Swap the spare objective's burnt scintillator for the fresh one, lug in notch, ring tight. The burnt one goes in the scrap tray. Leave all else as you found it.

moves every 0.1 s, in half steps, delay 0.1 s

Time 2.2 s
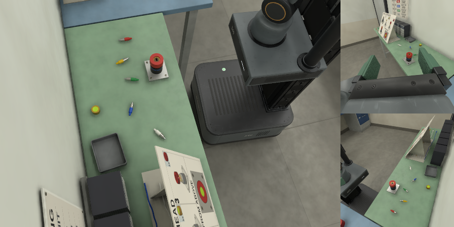C567 R537683449476507403404488523094e608638454

hold
R495504493502500499500
R489508483503500497500
R478520466511502489500
R466532447521502481500
R455542430533504470500
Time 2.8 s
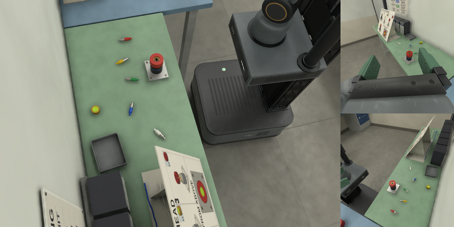C567 R533687442476516404403493523094e608638453

R447550420546510458500
R448552422554516451500
R450550427558520449500
R452548433559524453500
R453546435560528457500
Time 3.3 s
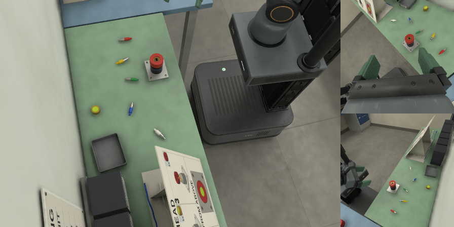C567 R520700423483565426409519538094e607638451

R454544437562530461500
R454542438559532464500
R454548437559534468500
R453556435558536473500
R458566441555534481500
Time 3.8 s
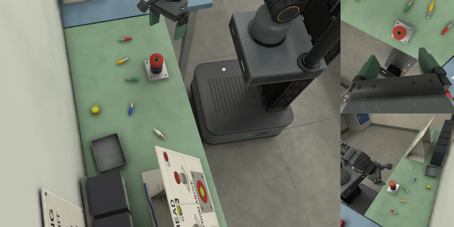C567 R509713407495597475431515571094e589642443

R467572455548528485500
R481564473533520491500
R491548488516512496500
R499526498
R500510500500500500500
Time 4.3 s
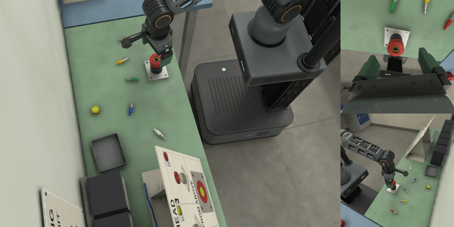C567 R504727400500600500444500583094e576649433

hold
R500500500
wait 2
R501512497500500500466
R502526495499500498500
R502542495
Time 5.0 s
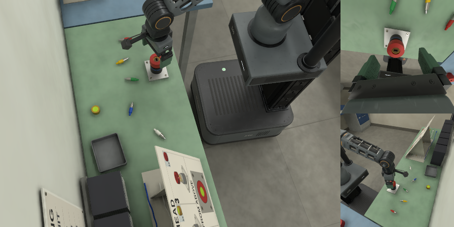C567 R504729400500600500443500582094e575650433

R500548496
R499538498
R500524500
R501512502
R500504500
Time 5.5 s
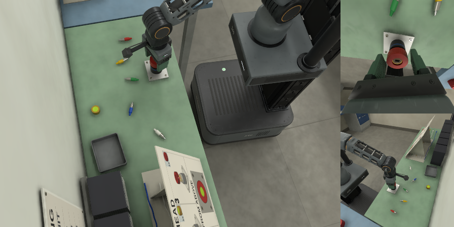C567 R504738399501600500443501582060e573652431

hold
R500500500500500500475
hold
hold
R500500500
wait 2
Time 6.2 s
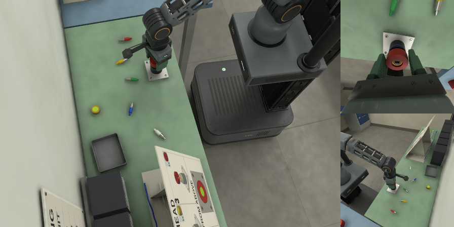C567 R504738399501600500443501582046e572652431

hold
hold
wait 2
R500500500500474500500
R500500500500444500500
R500500500500414500500
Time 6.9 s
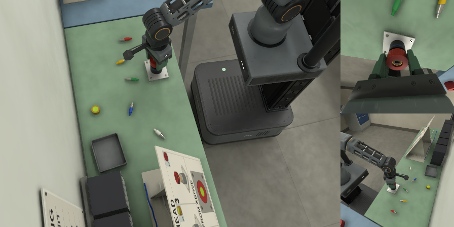C567 R504738399501600500429501571046e572652431

R500500500500394500500
R500500500500384500500
R500500500500384500500
R500500500498384501500
R500500500498384501500
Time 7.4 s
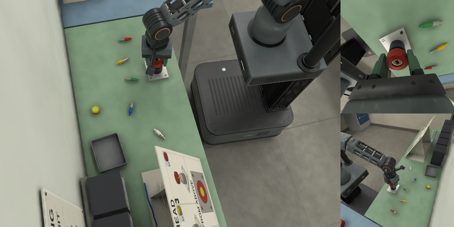C567 R504738399501600500402501480046e572652431

R500500500500382500500
R500500500500384500500
R500500500498384501500
R500500500498384501500
R500500500498384501500
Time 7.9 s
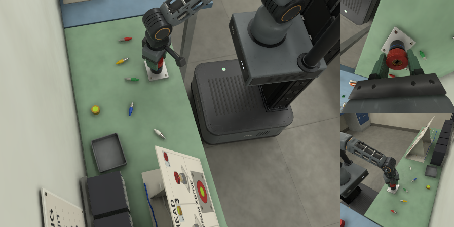C567 R504738399501600500469500405046e572652431

R500500500500384500500
R500500500500384500500
R500500500498384501500
R500500500498384501500
R500500500499386498500
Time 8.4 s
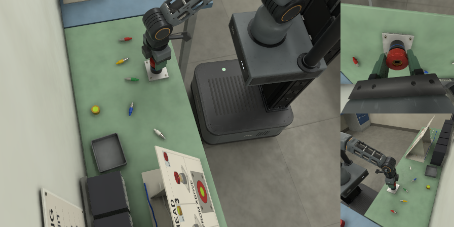C567 R504738399500600500566500425046e573652431

R500500500499384498500
R500500500500384500500
R500500500500384500500
R500500500500382500500
R500500500500384500500
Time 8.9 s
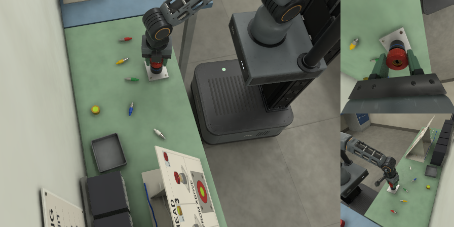C567 R504738399501600500598499519046e573652431

R500500500500384500500
R500500500500384500500
R500500500499384498500
R500500500499384498500
R500500500498388501500
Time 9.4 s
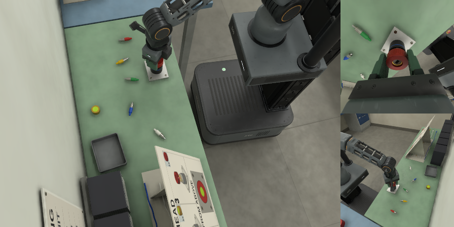C567 R504738399501600500533499594046e572652431

R500500500498402501500
R500500500498426501515
R500500500500454500508
R500500500500478500500
hold
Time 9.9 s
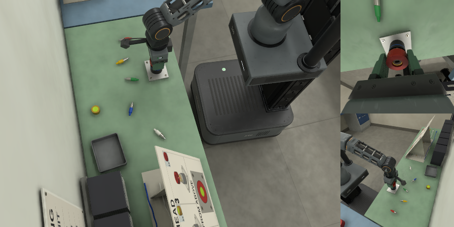C567 R504738399501600500475500597048e572652431

hold
R500500500500500500500
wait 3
R500498500500536500500
R500498500500576500500
R500500500500602500500
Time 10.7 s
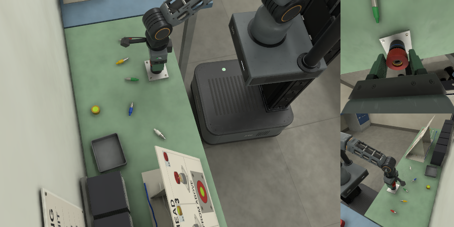C567 R504737399501600500500500600054e573652431

R500500500500610500500
R500500500500614500500
R500500500500614500500
R500500500500616500500
R500500500500616500500
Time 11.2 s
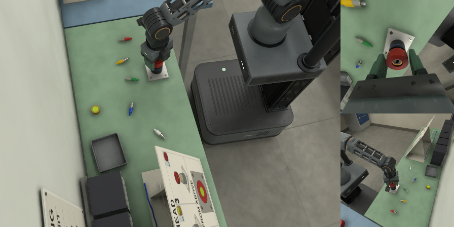C567 R504738399501600500585500553054e573652431

R500500500502616499500
R500500500501616497500
R500500500500616500500
R501500502500618500500
R500500500500616500500
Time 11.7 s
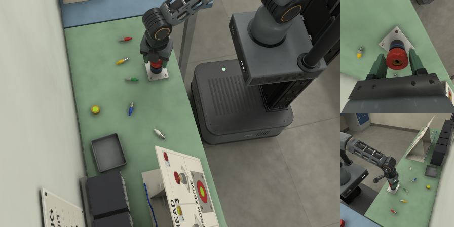C567 R504738399501600500588499453054e573652431

R500500500500616500500
R500500500500616500500
R500500500500616500500
R500500500500616500500
R500500500502616499500
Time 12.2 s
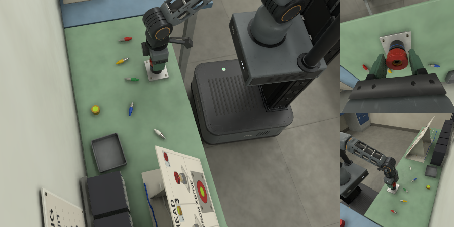C567 R504738399501600500503500400054e573652431

R500498500499614498500
R500500500500614500500
R500500500500608500500
R500500500500594500481
R500500500500560500500
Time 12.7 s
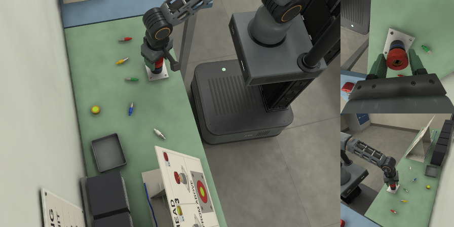C567 R504738399501600500420500441054e573652431

R501500502500528500500
R500500500
hold
hold
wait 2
R500500500500464500500
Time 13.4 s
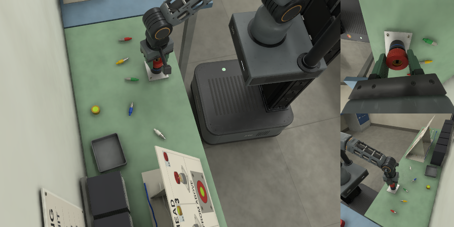C567 R504738399501600500413501451046e573652431

R500500500500424500500
R500500500500398500500
R500500500500390500500
R500500500500386500500
R500500500500384500500
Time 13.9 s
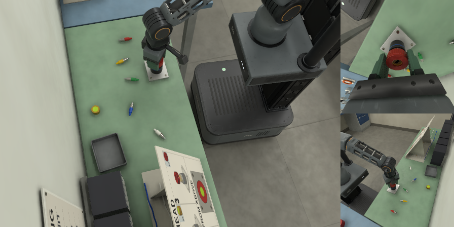C567 R504738399501600500480500402046e573652431

R500500500498384501500
R500500500498384501500
R500500500500384500500
R500500500500384500500
R500500500497384499500
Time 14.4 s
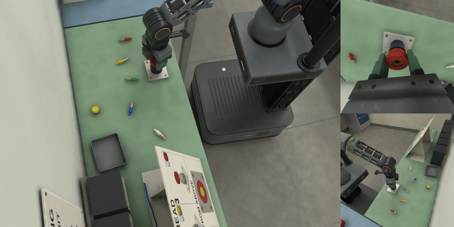C567 R504737399501600500574500433046e573652431

R500500500499384498500
R500500500500384500500
R500500500500384500500
R500500500499384498500
R500500500497384499500
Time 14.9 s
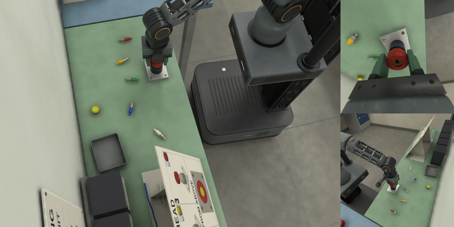C567 R504737399501600500595499530046e573652431

R500500500498384501500
R500500500500384500500
R500500500500384500500
R500500500500386500500
R500500500500392500500
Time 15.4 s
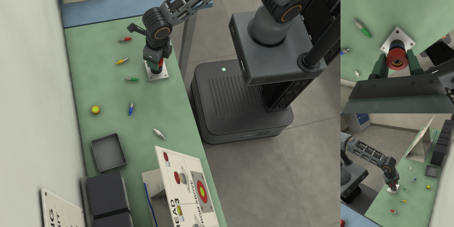C567 R504737399501600500522500598046e572652431

R500500500498408501514
R500500500498440501508
R500500500500472500500
R500500500500490500500
hold
